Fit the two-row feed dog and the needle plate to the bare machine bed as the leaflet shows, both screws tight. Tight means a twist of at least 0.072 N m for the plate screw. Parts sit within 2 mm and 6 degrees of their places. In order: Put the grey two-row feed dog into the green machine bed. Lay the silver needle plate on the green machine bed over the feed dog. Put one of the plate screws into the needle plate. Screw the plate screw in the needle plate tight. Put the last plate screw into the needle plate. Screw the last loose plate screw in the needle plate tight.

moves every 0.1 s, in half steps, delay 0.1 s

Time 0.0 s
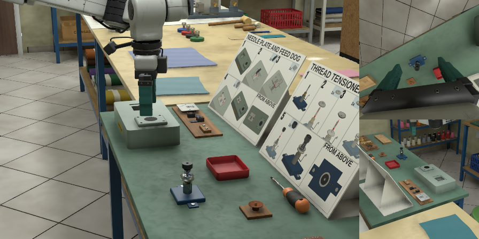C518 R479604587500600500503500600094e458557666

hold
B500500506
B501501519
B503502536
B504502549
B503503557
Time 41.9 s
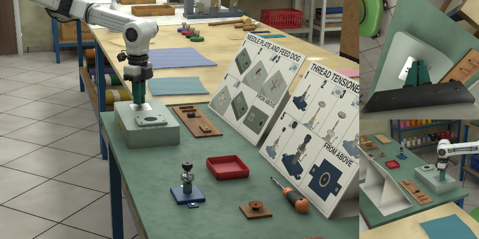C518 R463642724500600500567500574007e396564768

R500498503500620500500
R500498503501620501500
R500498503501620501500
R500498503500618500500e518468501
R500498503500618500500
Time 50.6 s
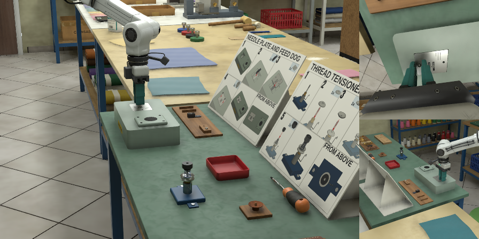C518 R463642725500600500538500407017e403548770

R499498499503382500500
R499500499500380500500e491524497
R500500500500380500500
R500500500500380500500
R500500500501380499500
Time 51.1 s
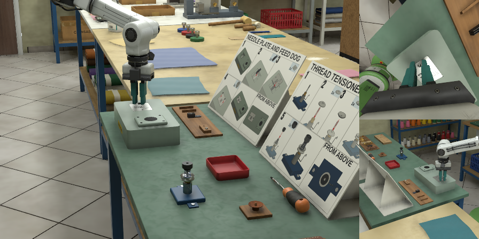C518 R463642725500600500599500490017e400555770

R499500499500382500500e486532495
R499500499500382500500
R500498500501380501500
R500500500500380500500e486536489
R500500500501380499500
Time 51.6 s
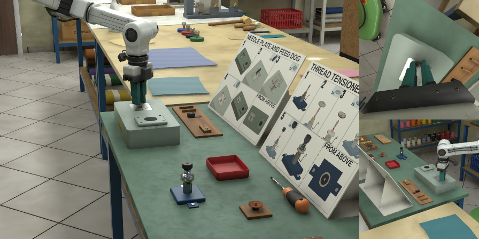C518 R463642725500600500553500585017e395565768

R500500500501382499500
R500500497500382500500e487542485
R500500497500380500500
R500498500500380500500
R500498500500380500500e484546476
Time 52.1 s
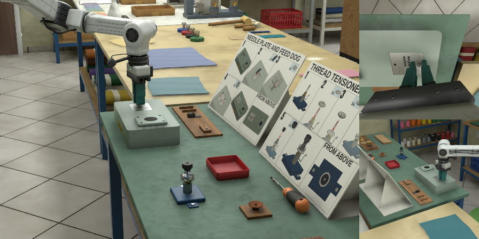C518 R463642725500600500448500585017e391576764

R500500500500382500500
R500500500501382501500
R500500500501380501500e489548468
R499500499501380499500
R499500499501384499500e489546462
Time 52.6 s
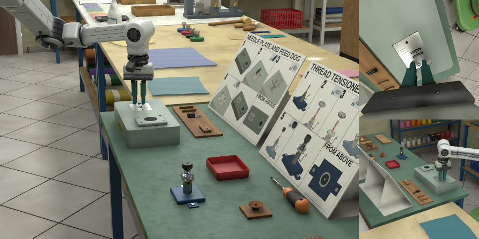C518 R463642725500600500400500491017e387589756

R499500499500394500500
R500500500501410501483
R500500500501446501500
Re500504497
R500498500501498499500
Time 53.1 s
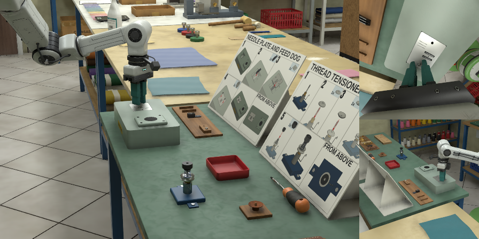C518 R463642725499600500441499419017e385600747

hold
hold
R500498500500506500500
R500498500500538500500
R500498500500574500500e506468531
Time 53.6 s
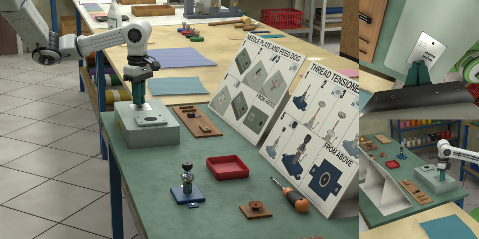C518 R463642725500600500441500419007e385599747

R500498500500598500500
R500498500500612500500e511450541
R500498500499618501500
R500498500499620501500e515446536
R500498500500620500500
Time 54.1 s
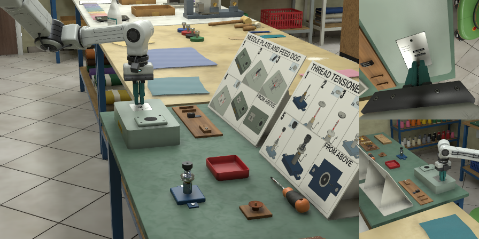C518 R463642725500600500400500496007e387589757

R499498499500618500500e516448529
R499498499501618501500
R497498500501620501500
R497498500500620500500e519452521
R497498500500618503500
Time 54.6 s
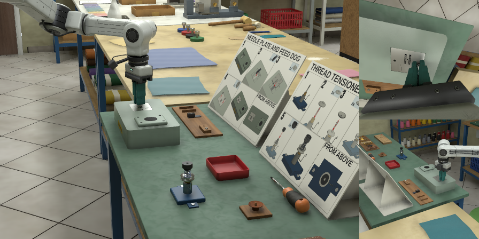C518 R464642725501600500452500588007e391576764

R497498500501618501500
R499498501501620501500e517456514
R499498501501620501500
R497498503501620501500
R497498503500620500500e517460508
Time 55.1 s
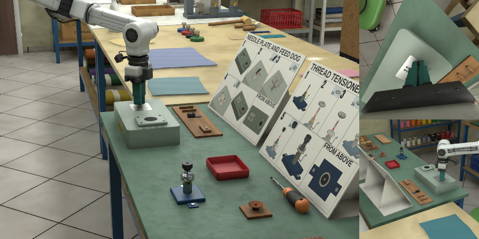C518 R464642724500600500557500582007e396564768

R497498503501618501500
R499498504501618501500
R500498503501620501500
R500498503501620501500e517466502
R500498503500618500500
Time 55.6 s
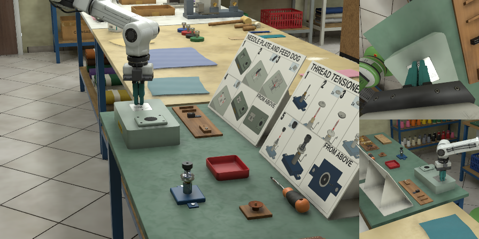C518 R463642724500600499599500486007e400555769

R500498503500618500500e516468501
R500498503501618499500
R500498503501608499500
R500498503500590500515
R500498503501554501510
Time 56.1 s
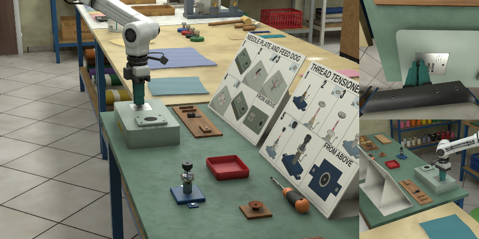C518 R463642724500600500535499406007e404548770

hold
R501498501
hold
hold
hold
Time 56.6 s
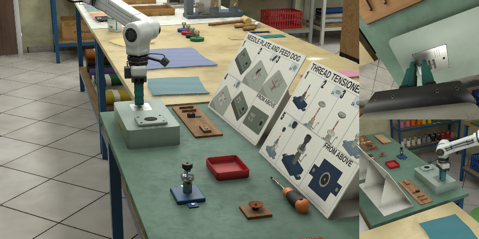C518 R463642725500600500512500401017e404547770

hold
hold
R500500500500464500500e496504502
R500500500500424500500
R499500499501400499500e490516502
R499500499501388499500
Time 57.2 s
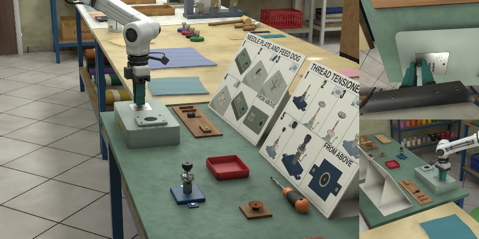C518 R463642725500600500546500411017e404548770

R500498500500382500500
R500500500500380500500e486522500
R500500500501380499500
R500500500501380499500
R500500500500380500500
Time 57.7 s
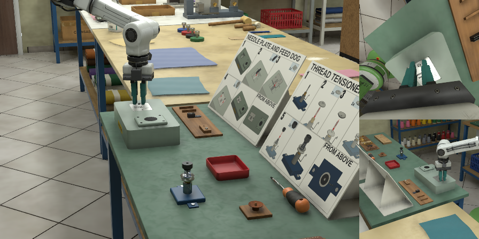C518 R463642725500600500600500501017e400555770

R499500499500382500500e486532495
R499500499500382500500
R500498500500380500500
R500500500501380501500e487536490
R500500500503380500500
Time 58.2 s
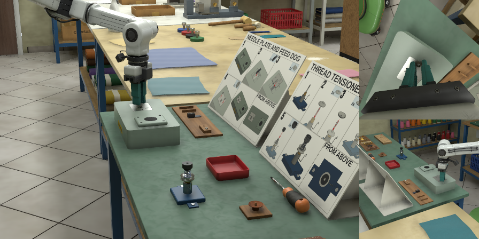C518 R463642725500600499544501590017e395565768

R499500499501380499500
R499500499500382500500e483540486
R501500499500382500500
R500498500501380499500
R499498499501380499500e484544479
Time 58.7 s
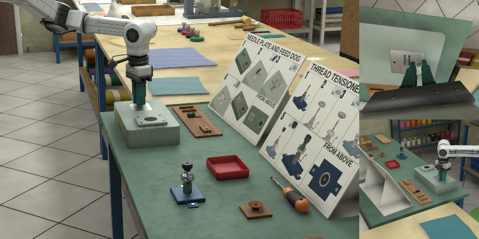C518 R463642725500600500439500579017e391575764

R500500500500382500500
R500500500500382500500
R500500500500380500500e488548469
R500500500500380500500
R500500500501384501500
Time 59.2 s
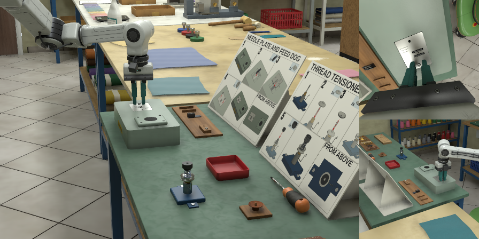C518 R463642725500600500402500480017e387588757

R499500499503394500500e493542463
R500500497501410499483
R500498500500446500500
hold
R500500500
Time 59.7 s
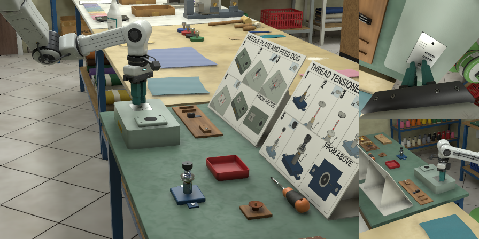C518 R463642725500600500442500418017e385599748

hold
hold
R500500500500506500500
R500500500500536500500e500482517
R500500500500572500500
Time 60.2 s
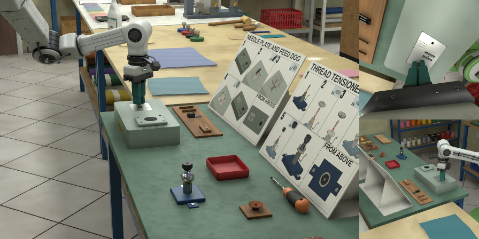C518 R463642725500600500438500421007e385599748

R500500500500598500500e508458538
R500500500500612500500
R500500500500618500500e512448539
R500500500500620500500
R500500500500620500500
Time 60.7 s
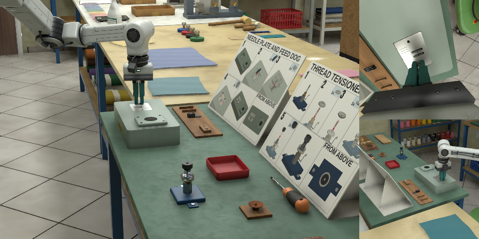C518 R463642725500600500400500507007e387588757

R499500499499620501500e516448529
R499500499499618501500
R497500500501618501500
R497500500501620501500e517454519
R499500501501620501500
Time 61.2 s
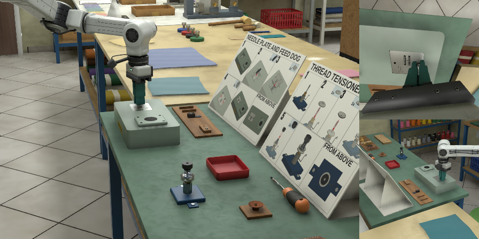C518 R464642725501600500461500592008e391575764

R499500501501620501500
R499500501501618501500e519456512
R499500501501618501500
R499500501501620501500
R499500501500620500500e517462508
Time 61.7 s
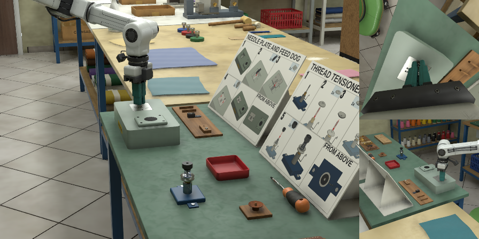C518 R463642724500600500565500576008e396563768

R499500501500620500500
R500500503501620501500
R499500501501620501500
R500498500500620500500e514468502
R500498500500620500500
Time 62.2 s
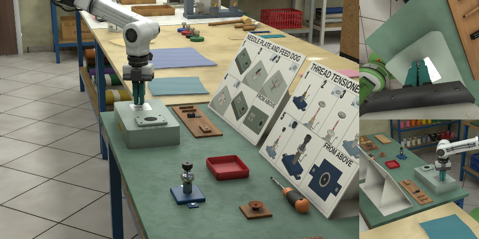C518 R463642725500600500597500475007e400555769

R500498500499620501500
R499498501499618501500e514472500
R499498501500608500500
R499498501500590500515
R499498501501554501509
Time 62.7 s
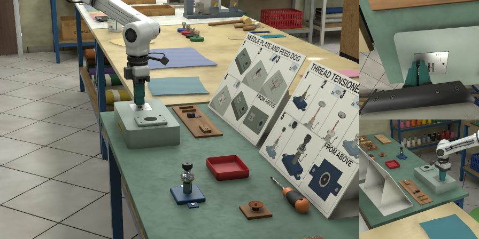C518 R463642725500600500527500404008e404548770

hold
R499498501500504500500
hold
hold
R501500499
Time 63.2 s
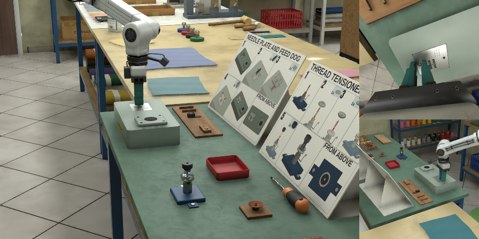C518 R463642725500600500511500401017e404546770

hold
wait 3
R500484500
R503468497500494500500e493492504
R515454490500470500500e497506500
R531452479500444500500
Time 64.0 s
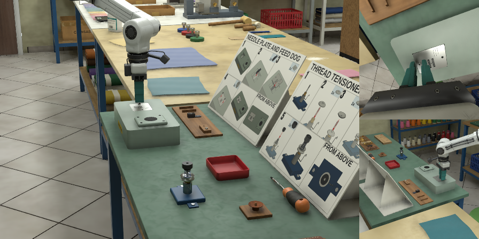C518 R464639725500600500513500401017e404545770

R546466472500422500500
R553486468500410500500
R554498466500406500500e550520470
R556500467503404500500e553516468
R556500465503402500500e553516465
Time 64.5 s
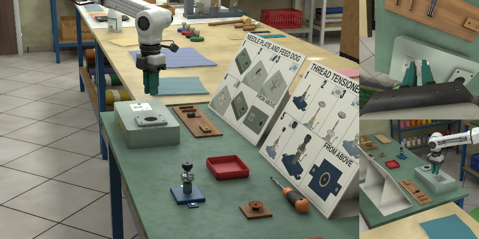C518 R475632718500600499574500433017e412549765

R556500465501404499500e547518465
R556498467501404499500e547516462
R554498466500404500500e543520461
R556500465499404499500e544514459
R554500466501402499500
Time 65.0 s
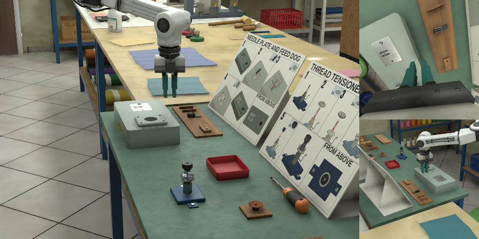C518 R491632709499600500599501517017e426554755

R556498465501402499500
R556500465501404499500
R556500467501404499500e541506451
R554502466501404499500e541504448
R556510467500404497500e540510444
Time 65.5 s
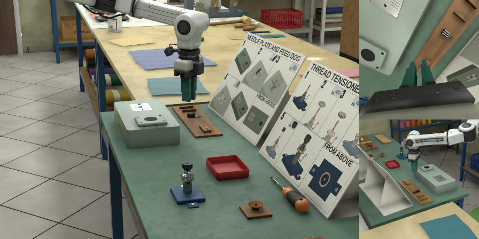C518 R506632699499600500548500588017e438558742

R553526468500408497500e535518440
R540546475500428500500e527526443
R525562482500454500500e516532451
R513552493501478499500
R504534498
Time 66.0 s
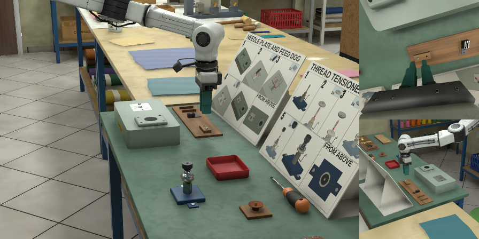C518 R518641692499600500479500598017e446563727

R500516500
R499504501499500499500
hold
hold
hold
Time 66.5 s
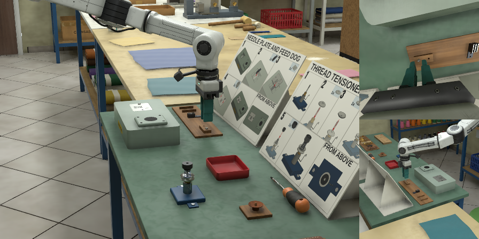C518 R518646692500600500476500597017e446565725

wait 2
R500508500
R500516497
R500524497
R500528497
R500526500
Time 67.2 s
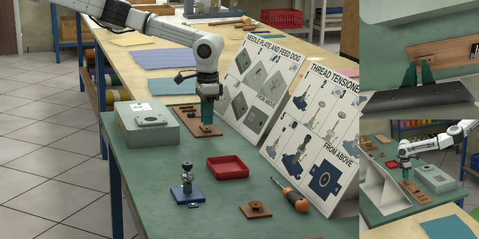C518 R518649692500600500476500597017e446567724

R500516500
R500506500
hold
hold
R499498499500500500483
hold
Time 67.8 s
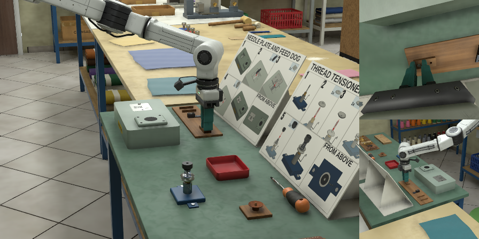C518 R518653692500600500476500597017e446569722

R500500500
hold
hold
hold
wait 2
R500484500
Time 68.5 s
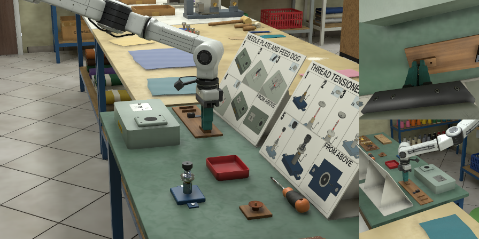C518 R518653692500600500476500597007e446569722

R499464501500498500500
R490436504500488500500e497466535
R476418508500474500500
R448430520500446500500
R423454529500418500500
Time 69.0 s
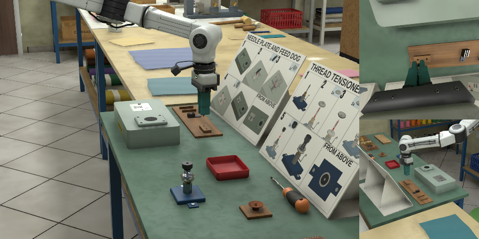C518 R515639693501600500462500592007e444563730

R409478532499404501500e437508578
R406492532500398503500
R405500534500398503500
R403502535500398500500e419532556
R403500535500398500500e414532550
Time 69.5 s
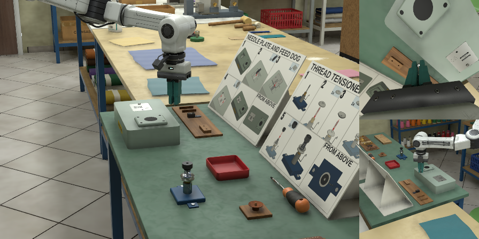C518 R490635701500600500404500528007e427566749

R406502532499398501500e412538540
R416506530499408501500e417540529
R429512526501422501500e427538519
R452518515501448501500e451528508
R476520508500474500500
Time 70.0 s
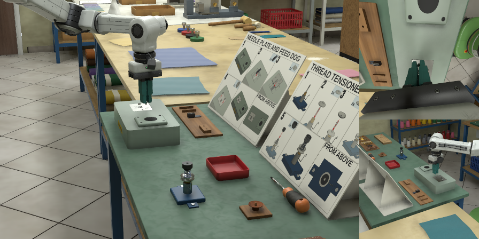C518 R469636709500600500414500449007e404576759

R492512503
hold
hold
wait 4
R500502500
R500508500
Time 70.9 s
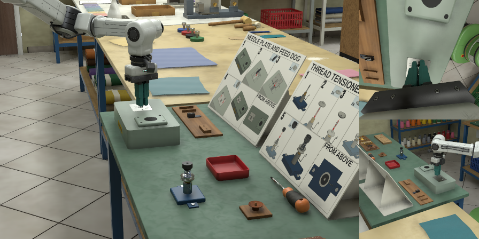C518 R467639710500600500417500444007e401578759

R500510500
R500510500
R500510500
R500510500
hold
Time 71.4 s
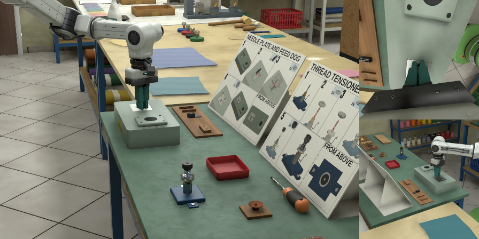C518 R467641710500600500417500444007e400579759

R500500500
hold
hold
hold
hold
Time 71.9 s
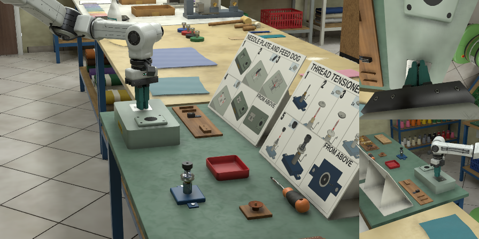C518 R467641710500600500417500444007e400580759

hold
R500498500500536500500
R500498500500574500500
R500498500501598501500e520458516
R500498500501610501500
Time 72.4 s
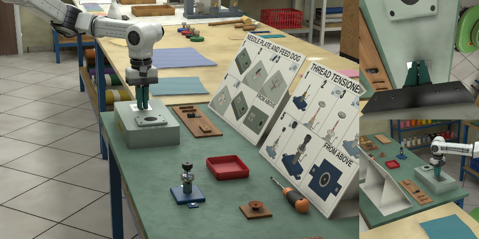C518 R467641710500600500403500476008e401577760

R500498500500616500500e523452514
R500498500499618501500
R500498500500618500500e520456508
R500498500500618500500
R500498500501618501500
